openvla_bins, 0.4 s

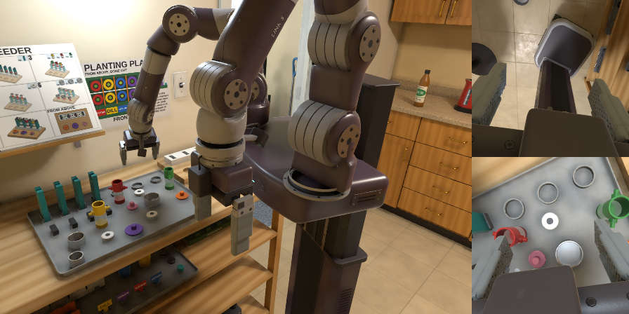R -332 1 1124, -24 62 74, 88 -18 43, 94. L -25 112 522, -2 90 43, -60 -35 72, 94. Base. Camera 1538, 3 -91 -42

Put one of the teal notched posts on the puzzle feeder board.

128 128 128 128 128 128 255 128 128 128 128 128 128 255 142 119 163
